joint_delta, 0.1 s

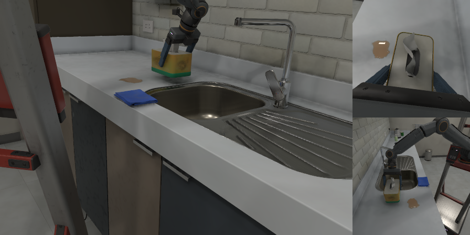R joints 36 52 70 35 57 -99, 731 -338 943, 37 34 -87, 69 -72 1, 110. Torso joints 659. Camera -623 -524 1193, 93 11 -35, 13 -99 5

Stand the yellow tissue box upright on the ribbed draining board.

R519422607521465503496
